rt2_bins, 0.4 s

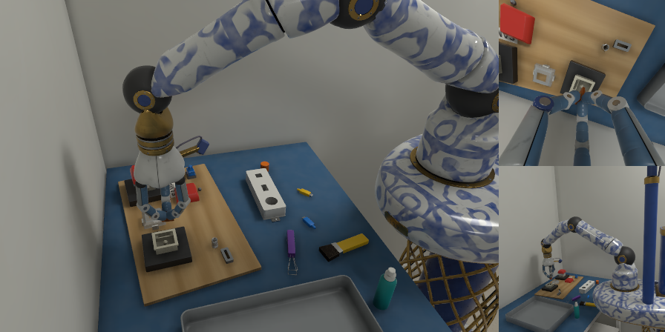R 617 -169 112, -1 -2 -100, 30 95 -2, 2, tips 0 -11 146, 7 4 144, -7 4 144. Base. Camera 727 391 601, -38 -73 -57, -89 45 1

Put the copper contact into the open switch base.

0 135 123 107 127 129 154 255 128 127 128 126 129 127 130 129 127 128 128 128
